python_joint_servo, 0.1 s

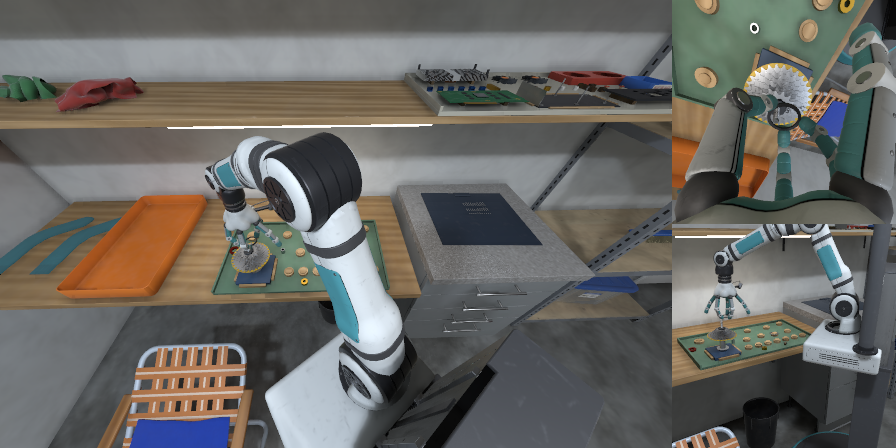R joints -8 19 100 0 61 -105, 581 77 203, 0 0 -100, -40 92 0, 39, tips 0 -26 147, 98 -32 140, 17 22 147, -17 23 147, -98 -32 140. Torso joints 632. Base. Camera 8 139 781, 57 -42 -71, -59 -81 0
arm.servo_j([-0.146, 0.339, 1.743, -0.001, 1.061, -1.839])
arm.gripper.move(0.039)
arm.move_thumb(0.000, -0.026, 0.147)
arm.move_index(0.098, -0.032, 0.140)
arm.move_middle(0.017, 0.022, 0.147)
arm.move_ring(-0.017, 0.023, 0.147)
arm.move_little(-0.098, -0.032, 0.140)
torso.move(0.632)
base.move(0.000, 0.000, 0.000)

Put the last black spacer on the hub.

arm.servo_j([-0.168, 0.399, 1.702, 0.003, 1.040, -1.819])
arm.gripper.move(0.024)
arm.move_thumb(0.000, -0.020, 0.145)
arm.move_middle(0.013, 0.018, 0.145)
arm.move_ring(-0.013, 0.018, 0.145)
